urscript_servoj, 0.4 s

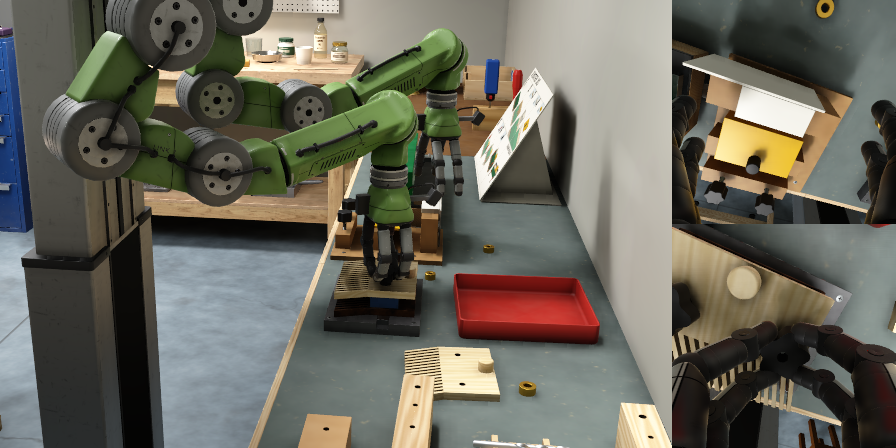R joints -39 -36 93 46 133 130 -123, 366 31 89, 0 -1 -100, 42 -91 1, 8, tips 20 -12 144, 18 13 144, -18 11 144, -18 -11 144. L joints 30 -16 83 46 60 -148 139, 443 406 144, 0 0 -100, 32 -95 0, 126, tips 18 74 147, 18 -74 147, -18 -74 147, -18 74 147. Torso joints 778. Base. Camera 444 -1295 620, -11 94 -32, 99 12 1
servoj([-0.6785, -0.6367, 1.6271, 0.8084, 2.3190, 2.2650, -2.1428]) # right
rq_move(238) # right
set_thumb([0.020, -0.012, 0.144]) # right
set_index([0.018, 0.013, 0.144]) # right
set_middle([-0.018, 0.011, 0.144]) # right
set_ring([-0.018, -0.011, 0.144]) # right
servoj([0.5218, -0.2860, 1.4512, 0.8095, 1.0553, -2.5905, 2.4324]) # left
rq_move(0) # left
set_thumb([0.018, 0.074, 0.147]) # left
set_index([0.018, -0.074, 0.147]) # left
set_middle([-0.018, -0.074, 0.147]) # left
set_ring([-0.018, 0.074, 0.147]) # left
set_torso([0.778])
set_base([0.000, 0.000, 0.0000])

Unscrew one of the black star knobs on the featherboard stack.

servoj([-0.6767, -0.6298, 1.6179, 0.8283, 2.3043, 2.2938, -2.1498]) # right
rq_move(177) # right
set_thumb([0.019, -0.028, 0.147]) # right
set_index([0.018, 0.028, 0.147]) # right
set_middle([-0.018, 0.028, 0.147]) # right
set_ring([-0.018, -0.029, 0.147]) # right
servoj([0.5223, -0.2863, 1.4657, 0.7998, 1.0640, -2.6009, 2.4405]) # left
set_torso([0.774])
